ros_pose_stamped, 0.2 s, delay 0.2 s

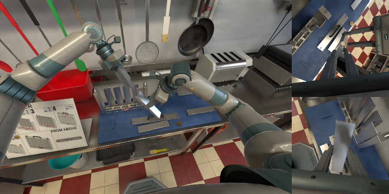R 510 -109 212, 25 39 -89, 87 -50 2, 41. L 559 -22 314, -30 -42 -86, -55 -66 52, 20. Base. Head -12 49. Camera 133 -16 710, 64 -13 -75, -20 -98 0
right_pose: {position: {x: 0.5099, y: -0.1091, z: 0.2117}, orientation: {x: -0.840, y: -0.488, z: -0.211, w: 0.110}}
right_gripper: {position: 0.0414}
left_pose: {position: {x: 0.5594, y: -0.0223, z: 0.3138}, orientation: {x: 0.908, y: -0.323, z: -0.071, w: 0.259}}
left_gripper: {position: 0.0202}
base: {forward: 0.0000, left: 0.0000, turn_left: 0.000}
head: {pan: -0.202, tilt: 0.851}

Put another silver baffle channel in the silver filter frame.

right_pose: {position: {x: 0.5153, y: -0.0737, z: 0.2263}, orientation: {x: -0.842, y: -0.462, z: -0.244, w: 0.135}}
right_gripper: {position: 0.0312}
left_pose: {position: {x: 0.5510, y: -0.0136, z: 0.3221}, orientation: {x: 0.916, y: -0.264, z: -0.083, w: 0.289}}
head: {pan: -0.199, tilt: 0.851}
